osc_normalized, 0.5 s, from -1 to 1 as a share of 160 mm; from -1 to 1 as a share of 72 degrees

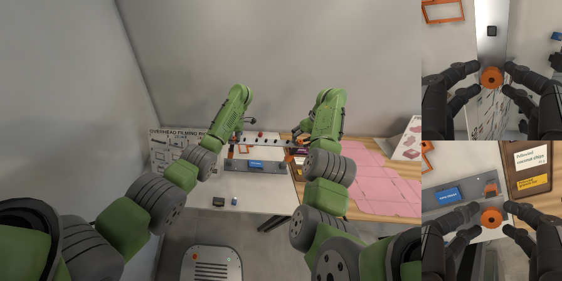R 619 -419 1078, 0 0 -100, -23 -97 0, 29, tips 18 -23 146, 18 23 146, -18 23 146, -18 -22 146. L 622 -79 1075, 0 0 -100, -100 2 0, 29, tips 18 23 146, 18 -23 146, -18 -23 146, -18 22 146. Base. Camera 113 2 1667, 63 4 -77, 7 -100 0

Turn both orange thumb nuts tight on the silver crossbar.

[0.000, 0.000, 0.000, 0.000, 0.000, 0.000, 0.79, 0.000, 0.049, 0.000, 0.000, -0.052, 0.000, 0.000, -0.053, 0.000, 0.000, 0.047, 0.000, 0.000, 0.000, 0.000, 0.000, 0.000, 0.000, 0.76, 0.000, -0.043, 0.000, 0.000, 0.041, 0.000, 0.000, 0.047, 0.000, 0.000, -0.053, 0.000, 0.000, 0.000, 0.000]
